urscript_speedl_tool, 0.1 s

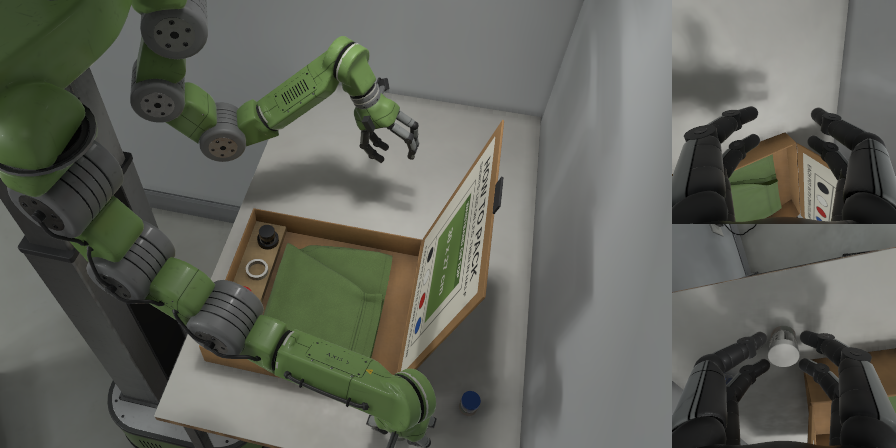R 119 1181 407, 7 98 18, -93 0 37, 36, tips 18 -26 147, 18 26 147, -18 26 147, -18 -26 147. L 133 1030 969, 45 88 -11, 83 -47 -31, 59, tips 19 38 147, 18 -37 146, -18 -37 147, -18 37 147. Base. Camera 1220, 0 80 60, 100 0 0

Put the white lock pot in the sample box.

speedl(in_tool([0.007, 0.002, 0.014, 0.00, 0.00, 0.00]), a=5) # right
rq_move(180) # right
set_thumb([0.000, 0.000, 0.000]) # right
set_index([0.000, 0.000, 0.000]) # right
set_middle([0.000, 0.000, 0.000]) # right
set_ring([0.000, 0.000, 0.000]) # right
speedl(in_tool([0.000, 0.000, 0.000, 0.00, 0.00, 0.00]), a=5) # left
rq_move(137) # left
set_thumb([0.000, 0.000, 0.000]) # left
set_index([0.000, 0.000, 0.000]) # left
set_middle([0.000, 0.000, 0.000]) # left
set_ring([0.000, 0.000, 0.000]) # left
set_base([0.000, 0.000, 0.00])
